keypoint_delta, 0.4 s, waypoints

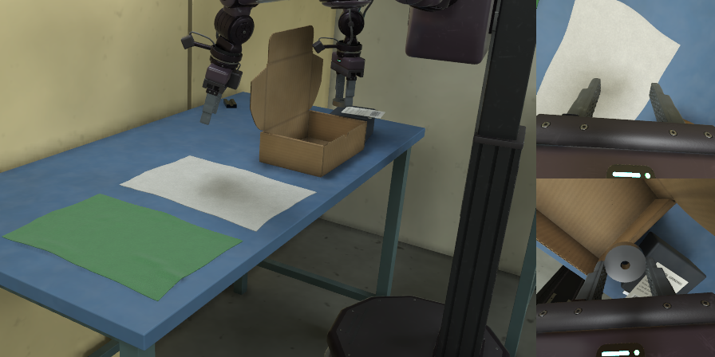R 231 431 1709, 0 100 1, -32 -1 95, 50. L -111 399 1393, -24 97 10, 14 -7 99, 64. Base. Camera 560, 2 37 93, 100 -5 0

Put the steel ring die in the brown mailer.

R476539448499500508499501487 L500499500500501500500501500 B500500500
